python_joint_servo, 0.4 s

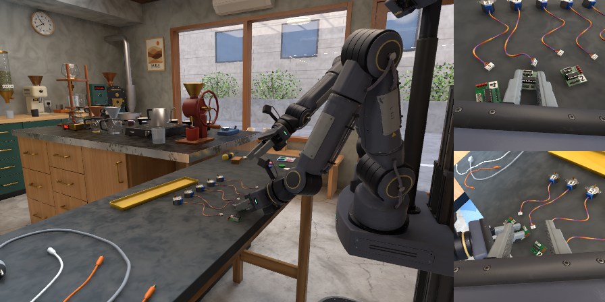R joints -48 33 -2 107 145 2 39, 429 204 146, 46 71 -54, 69 -67 -29, 46. L joints 31 13 -11 134 101 40 19, 423 312 18, 79 -30 -53, -35 -94 0, 20. Torso joints 429. Camera 148 1041 349, 40 -89 -21, -91 -41 0
right.servo_j([-0.839, 0.578, -0.041, 1.866, 2.531, 0.033, 0.689])
right.gripper.move(0.046)
left.servo_j([0.546, 0.232, -0.191, 2.336, 1.768, 0.693, 0.336])
left.gripper.move(0.020)
torso.move(0.429)

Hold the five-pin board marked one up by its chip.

right.servo_j([-0.841, 0.577, -0.042, 1.867, 2.532, 0.034, 0.689])
left.servo_j([0.536, 0.187, -0.185, 2.331, 1.707, 0.671, 0.429])
left.gripper.move(0.015)
